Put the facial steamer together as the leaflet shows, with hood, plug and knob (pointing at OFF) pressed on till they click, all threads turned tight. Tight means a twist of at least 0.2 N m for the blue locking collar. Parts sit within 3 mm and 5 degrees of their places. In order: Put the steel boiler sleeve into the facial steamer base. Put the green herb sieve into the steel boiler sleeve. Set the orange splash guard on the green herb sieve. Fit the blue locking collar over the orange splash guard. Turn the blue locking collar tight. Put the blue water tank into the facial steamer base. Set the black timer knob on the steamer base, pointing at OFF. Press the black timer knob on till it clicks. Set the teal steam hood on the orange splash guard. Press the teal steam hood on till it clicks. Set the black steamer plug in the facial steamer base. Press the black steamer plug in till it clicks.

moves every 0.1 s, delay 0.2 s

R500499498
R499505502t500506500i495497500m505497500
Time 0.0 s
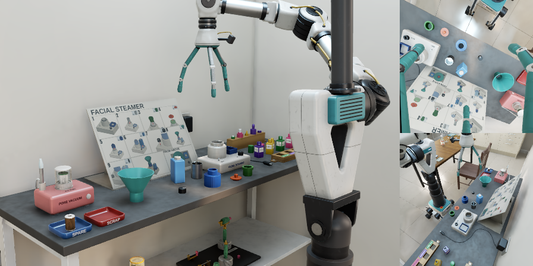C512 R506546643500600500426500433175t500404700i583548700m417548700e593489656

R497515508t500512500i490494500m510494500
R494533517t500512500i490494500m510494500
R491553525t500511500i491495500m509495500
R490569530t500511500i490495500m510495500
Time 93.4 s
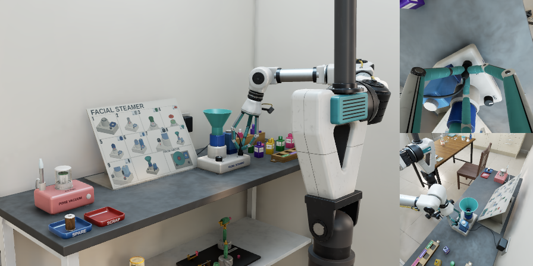C512 R542610706478597510475504403008t500489696i507504696m490505698e643535675

hold
hold
R499501499500500499500
hold
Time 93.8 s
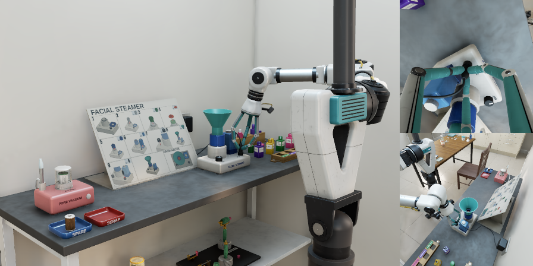C512 R542610707478597509475503403008t500490696i507505696m490506699e643535674

hold
R499500499500500499500t500523491i471483485m533481483
R499499499500501499500t500506498i493496497m508495497
Rt500499500i501500500m499500500
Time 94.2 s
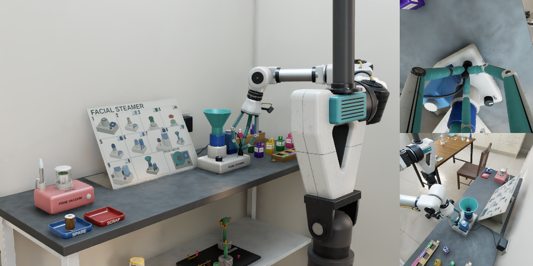C512 R542610707479597509475503403008t500490696i507504696m490506699e643535675

Rt500499500i501501500m499501500
Rt500498500i501500500m499501500
R500499498t500498500i501501500m499501500
Rt500491501i508504501m492504500
R501497498t500486502i514508502m489506500
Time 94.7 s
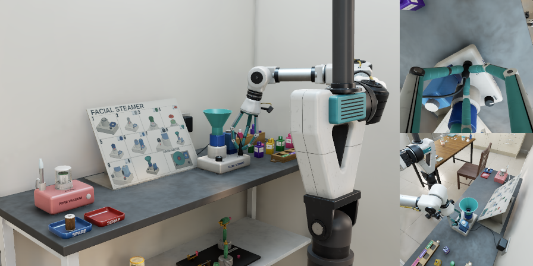C512 R542610707479597509474503404014t500487697i510506697m487507699e642534675

R503488497
R507478495t500495501m495503500
R517469489t500499501
R529465483
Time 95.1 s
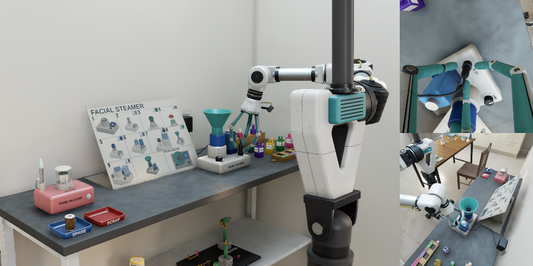C512 R543609706480597509474503404041t500473698i523513699m477513699e643534674

R539464480
R545465480
R546466482
R542470485t500499500
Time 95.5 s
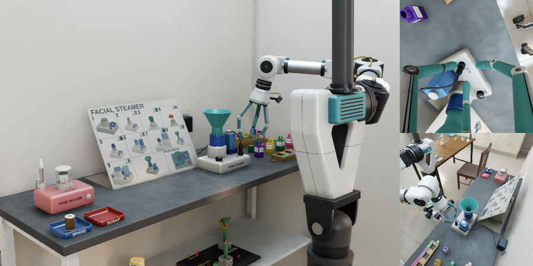C512 R554596701479597509474504404043t500473699i524514699m476514699e654533670

R530478490
hold
hold
R501498498
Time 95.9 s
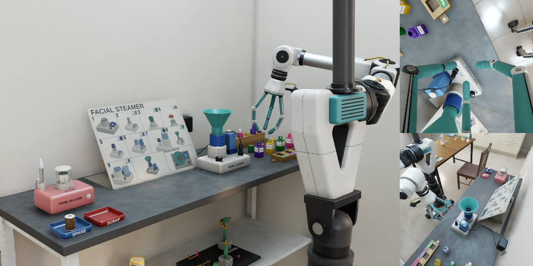C512 R564589698479597509474504404043t500472699i524514699m476514699e663533667

hold
hold
hold
hold
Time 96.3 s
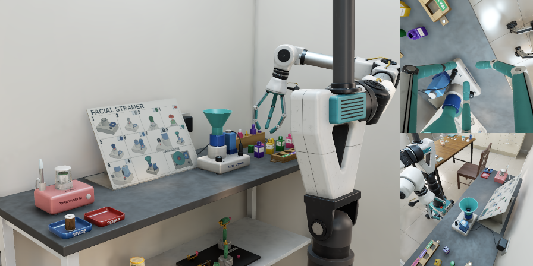C512 R565589698479597509474503404043t500472699i524514699m476514699e664534666

hold
hold
hold
hold
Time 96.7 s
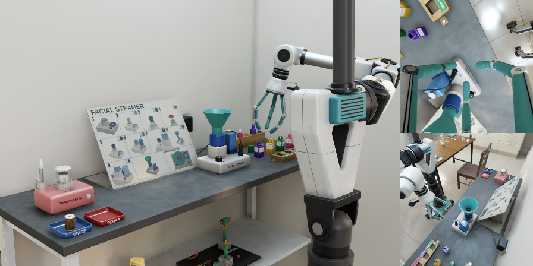C512 R565589698479597509474503404043t500472699i524514699m476514699e664533666

hold
hold
hold
hold
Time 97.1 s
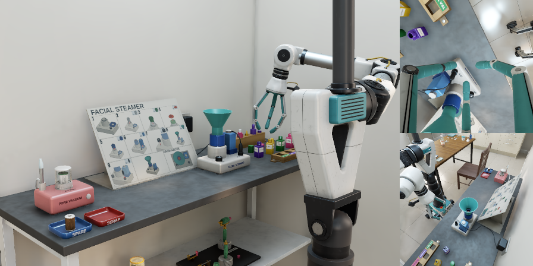C512 R565589698479597509474503404043t500472699i524514699m476514699e664533666

done
